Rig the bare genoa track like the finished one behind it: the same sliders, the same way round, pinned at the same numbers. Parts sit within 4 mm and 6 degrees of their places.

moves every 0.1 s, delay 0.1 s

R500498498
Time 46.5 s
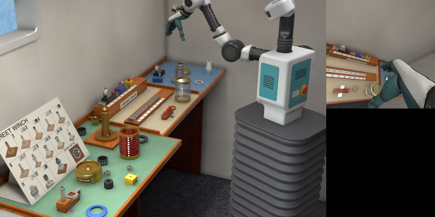C525 R515673844500600500434500575096t515488623i521606624m504606625r487607622l472604602e586682813

hold
Ri501500500r500489501l500498501
Ri502500500m501500500r500458494l502476507
Rm502500500r502437467l506446496
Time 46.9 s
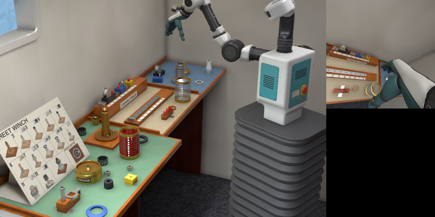C525 R515673844500600500434500575096t515488623i522605624m504606625r487598623l472602604e586682813

Rm502500500r503452448l507440467
Ri501500500l505464455
Rl501491467
Rl500501485
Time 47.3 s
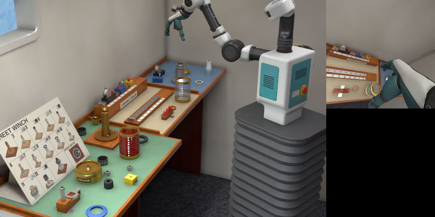C525 R515673844500600500434500575096t515488623i523605624m506606625r490540572l479537569e586682813

Rr500500498l500501496
Rr500500496l500501497 B501498503
Rr500500498 B504493511
R501499500r500500498 B508486523
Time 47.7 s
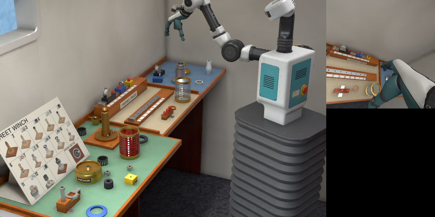C525 R515673843500600500434500575096t515488623i524605624m506606625r490540568l478539560e586682813

B513478534
B517472544
B521467553
B525462561
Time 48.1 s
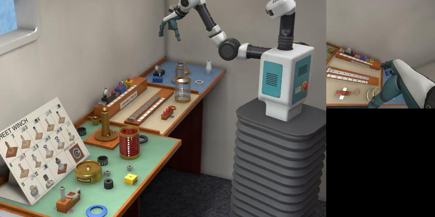C525 R508673841500600500426500567096t515488623i524605624m506606625r490540567l478539559e582682819

B527458568
B529455573
B531453577
B532452579
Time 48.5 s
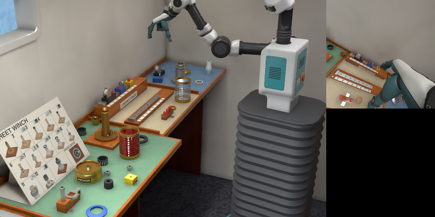C525 R494673836500600500414500550096t515488623i524605624m506606625r490540567l478539559e573682829

B532453579
B531453577
B529456572
B527458569
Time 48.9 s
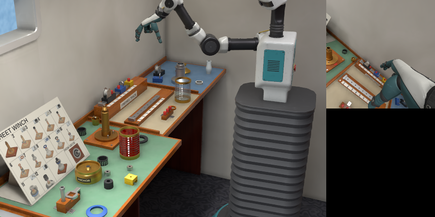C525 R481673826500600500404500529096t515488623i524605624m506606625r490540567l478539559e559682837

B524463561
B521467553
B517472544
B513479535
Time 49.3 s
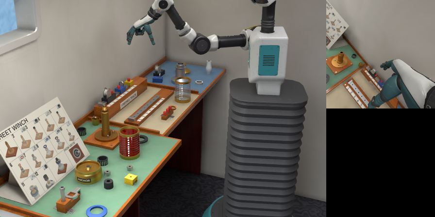C525 R473673817500600500401500511096t515488623i524605624m506606625r490540567l478539559e547682841

B509485524
B505492513
hold
hold
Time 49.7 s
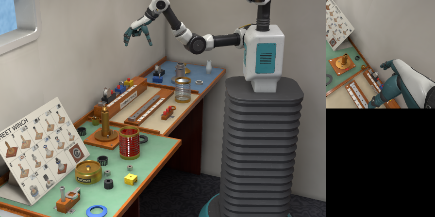C525 R470673813500600500400500504096t515488623i524605624m506606625r490540567l478539559e542682842

hold
hold
hold
hold
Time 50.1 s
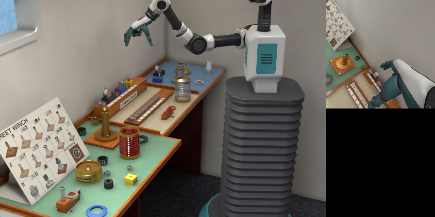C525 R471673812500600500400500505096t515488623i524605624m506606625r490540567l478539559e542682843

hold
hold
hold
R493502513499507505500t500511501i500485501m500488500
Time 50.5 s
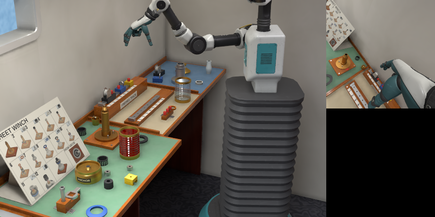C525 R471673813500600500400500505096t515488623i524605624m506606625r490540567l478539559e542682843

R485505528498515511500
R480509538495519516500t500514501i500488500m500488500
R482509539493518518500t500512500i500489500m500488500
R485510540492517520500t500512500i500489500m500488500
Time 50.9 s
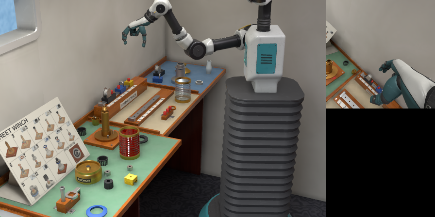C525 R464675824484599497404485524074t515502625i524589625m506592625r490540567l478539559e542690844

R488509539491516522500t500510500i500496500m500489500
R491511539491515523500t500504500i500497500m500495500
R493511540492515524500t500503500m500497500
R496512540493515525500t500504500i500496500m500498500r500500499
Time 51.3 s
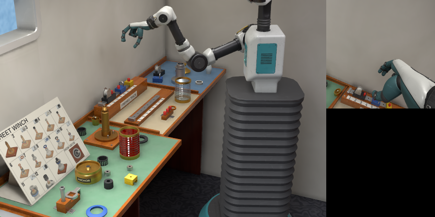C525 R458680840454588492420463546053t515512625i524581626m506580625r490540567l478539559e545708849

R499512539493514525500t500502500i500499500m500499500
R502513539494513526500
R504513538496512526500t500499500
R507513537498511525500
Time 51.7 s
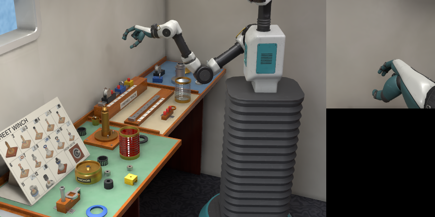C525 R456684856425566496447444564049t515515625i524579626m506579625r490540566l478539559e554727854

R509512536499509525500
R510513536502507525500
R511513535504505524500
R512513534507502522500
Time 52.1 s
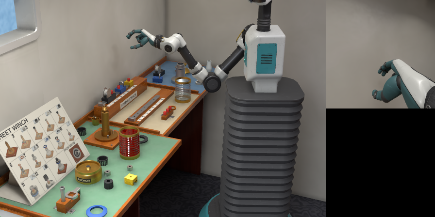C525 R459689874406534506479429567050t515514625i524579626m506579625r490540566l478539559e570745864

R512512533510499521500
R510513533514495518500
R508514532516491515500
R506514531518488511500
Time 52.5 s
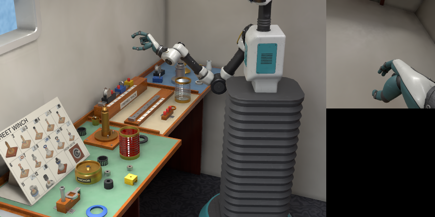C525 R463693886401511505494417556050t515514625i524579626m506579625r490540566l478539559e579751877

R504515530518485507500
R504517528517481502500
R505518526515479498500
R506515519511483495500
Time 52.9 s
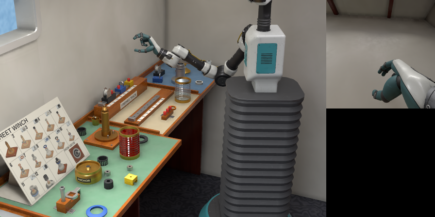C525 R464700897401504484491406533050t515514625i524579626m506579625r490540566l478539559e588749902

R505510512507488494500
R504506508504491495500
R504504508504491496500
R504503508504491496500
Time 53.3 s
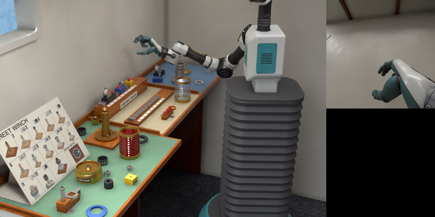C525 R466706902406513468479404521050t515514625i524579626m506579625r490540566l478539559e593742917

R505504510505491494500e505491513
R507508516507489489500
R510512520509487484500
R513514525511487480500
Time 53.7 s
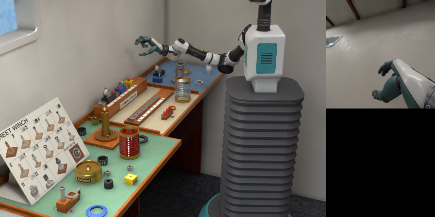C525 R468710907414527457466406509050t515514625i524579626m506579625r490540566l478539559e595737923

R514515526512489478500
R515515526513493476500
R515515526514496475500
R516515526513500473500
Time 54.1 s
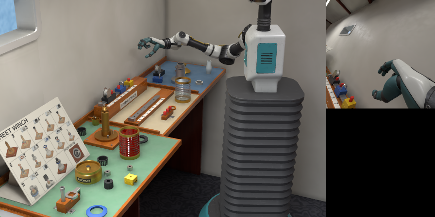C525 R475718918433559454439422488050t515514625i524579626m506579625r490540566l478539559e598727933

R516515526512504473500
R517516526512508473500
R517515526511511474500
R517515527510515475500
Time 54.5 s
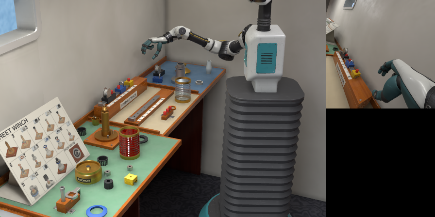C525 R482726930458585469414451483050t515514625i524579626m506579625r490540566l478539559e597722937

R516516528509519477500
R515516530508522479500
R513516531506523482500
R511515533505525485500
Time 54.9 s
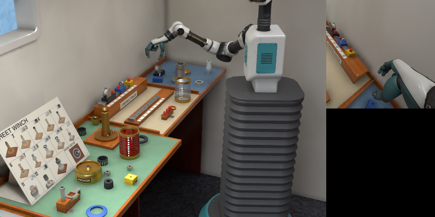C525 R489734943481597487402481504050t515514625i524579626m506579625r490540566l478539559e594723935

R509516535505526487500
R510525538506525488500
R511532537505521489500
R508524524504513493500
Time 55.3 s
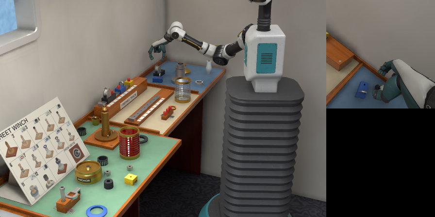C525 R493743958496600497407497537050t515514625i524579626m506579625r490540566l478539559e589727930

R504510509
hold
hold
hold
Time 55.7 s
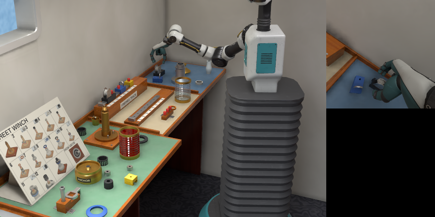C525 R495747963500600500410500544050t515514625i524579626m506579625r490540566l478539559e587728928

hold
hold
R501497498
hold
hold
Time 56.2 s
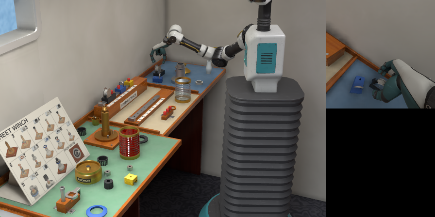C525 R495747963500600500410500544050t515514625i524579626m506579625r490540566l478539559e587729928

hold
R501506510
R501516523
R501526534500499500500
R501532537
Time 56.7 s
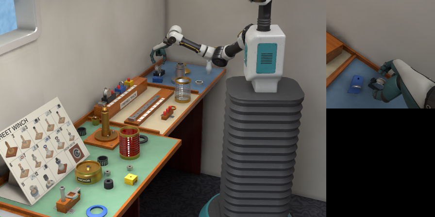C525 R495750967501600500410500544050t515514625i524579626m506579625r490540566l478539559e587728928

R501537528
R501539515500500501500
R501535504
R502528500
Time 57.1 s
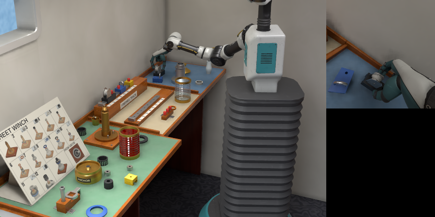C525 R495765979500600499410501543050t515514625i524579626m506579625r490540566l478539559e585727927

R502515499
hold
hold
R501498498
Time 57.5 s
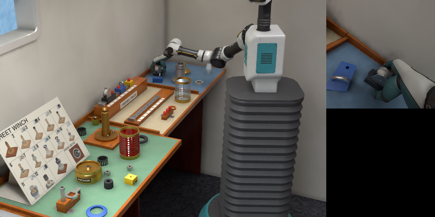C525 R495773979500600499410500543050t515514625i524579626m506579625r490540566l478539559e585729926

hold
hold
hold
R501497499
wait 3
Rt500512500i500488500m500488500
hold
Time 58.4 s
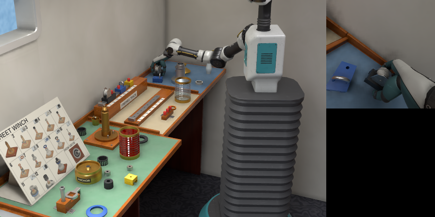C525 R495773979500600500410500543049t515515625i524578626m506579626r490540566l478539559e585729926

Rt500512500i500488500m500488500
Rt500501499i500498499m500499499
Rt501514496i499493498m500495497r500501499l501500499
Rt502526492i498488496m500489495r500500497l501500497
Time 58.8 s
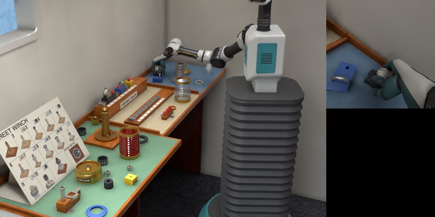C525 R495773979500600500410500543035t515520625i524570626m506570626r490540566l478539559e585729926

Rt503534489i498484495m499485494
Ri498483495r500500497l501500497
R502489499t504533489i498483495m499484494r500500497
R504475500500501500500r500500497l500500498
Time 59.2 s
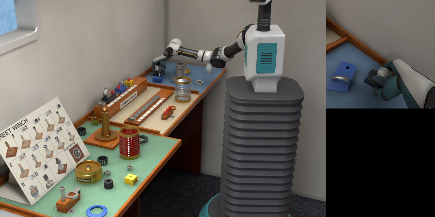C525 R495773979500600499410500543032t514522624i524569625m506569625r490540562l479539556e585729926

R509460502500504500500r500500497l500500498
R517451504500507500500
R521452505500509500500r500501497l500501498
R519460505500509500500
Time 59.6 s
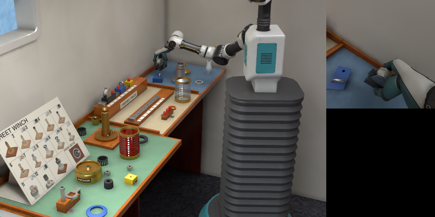C525 R499759980500600500413500549032t515522624i524569625m506569625r491540559l479540554e589727930

R513473504500506500500
R507486501t504532489m500485495r499501499l500501499
hold
hold
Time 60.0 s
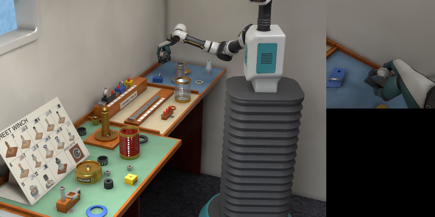C525 R503750982500600500416500555032t515522624i524569625m506569625r490541557l478541552e595722936

Rr500502499l500501499
Rt503531490
B496505507
B490514518
B483523531
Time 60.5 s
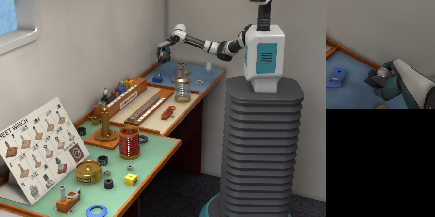C525 R503751981500600499416500554032t515522624i524569625m506569625r490543556l478542551e595722935

Rt504530491i498484496m499486495 B477531542
B471538551
B467542557
Rt503529491 B466543559
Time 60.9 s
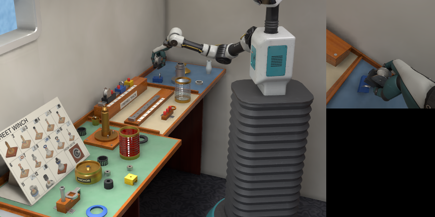C525 R494750951500600500410500543032t515522624i524570626m506569625r490543556l478542551e592722918

Rm500487495 B467543560
Rt503528491i498485495 B468542558
B471537551
B476531543
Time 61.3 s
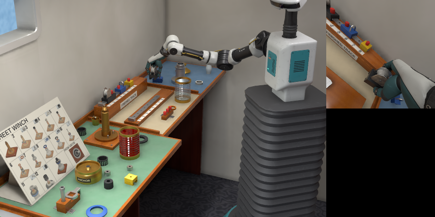C525 R488750907500600500404500527032t516522624i524569626m506569625r490543556l478542551e589722892

B482524533
Rt502530490i498484496m500486495 B489515520
hold
hold
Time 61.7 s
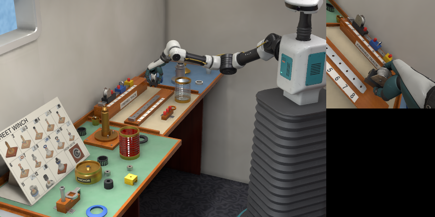C525 R489750882500600500401500516032t516522624i524569625m506569625r490543556l478542551e590722877

hold
hold
hold
Rt503529491
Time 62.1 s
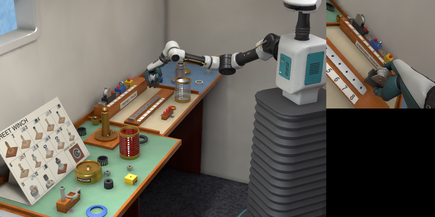C525 R488751883500600499401500517032t515522624i524569626m507569626r490543556l478542551e590722877

hold
hold
hold
hold
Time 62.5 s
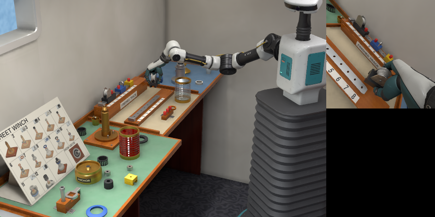C525 R488750882500600500401500516032t515522624i524569626m507569626r490543556l478542551e591722877

Rt503528492i498485496m499487495
R504498501500501500500
R512506508500506500500
R521514517500511501500
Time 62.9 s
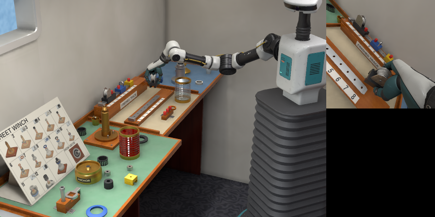C525 R488750882500600500401500517032t515522624i523569626m507569625r490543556l478542551e591722877

R528522525500515501500
R529526526500516501500
R521528517500511501500
R510525507500505500500
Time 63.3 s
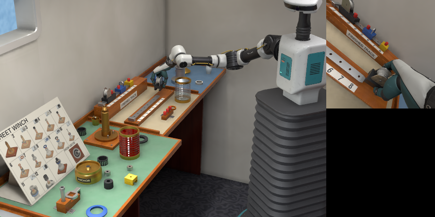C525 R497759891499600500406499534032t515522625i523569626m507569625r490543556l478542551e602719888

R503515501
hold
hold
hold
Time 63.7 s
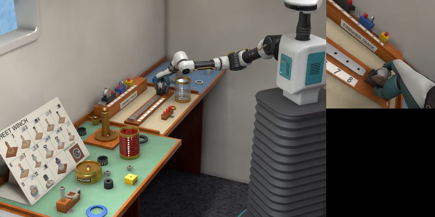C525 R500767893499600500408499539032t515522625i523569626m507569625r490543556l478542551e605722888

hold
R501498499
R500501498
R500502497
R500501496500500499500
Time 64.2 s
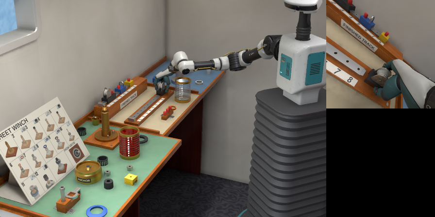C525 R500767893499600500408499538032t515522625i523569626m507569625r490543556l478542551e604722888

R499500496
R499499495
R499499494
R499499493t503529491i499485496
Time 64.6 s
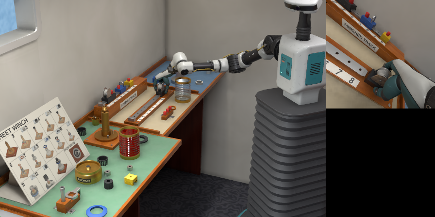C525 R499768892500600500408500538032t515522625i523569626m506569625r490543556l478542551e603724885

R498499493
R498499494
R498499494
R499499494
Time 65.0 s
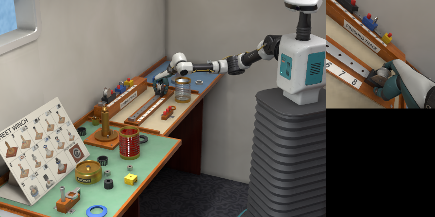C525 R498768890500600500408500538032t515522624i524569626m507569625r490543556l478542551e602726883

R499499494
R499499494
R499499495
hold
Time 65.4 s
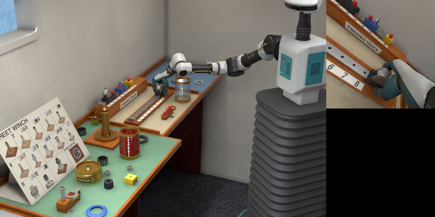C525 R497768888500600500408500539032t515522624i524569626m507569625r490543556l478542551e601727881

hold
hold
R500499497
R495499487
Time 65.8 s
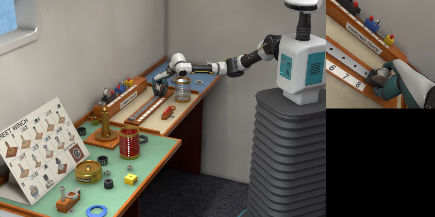C525 R497768887500600500408500538032t515522624i524569626m507569625r490543556l478542551e601728881

R490499475
R486499465
R483499459
R482499456
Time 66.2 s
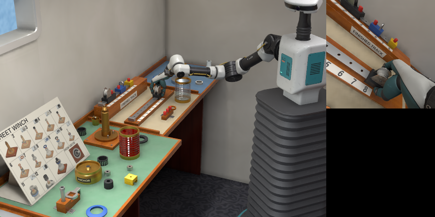C525 R493768878500600500408500539032t515522624i524569626m507569625r490543556l478542551e594734868

R482499456
R482499456
R482499457
R481498456
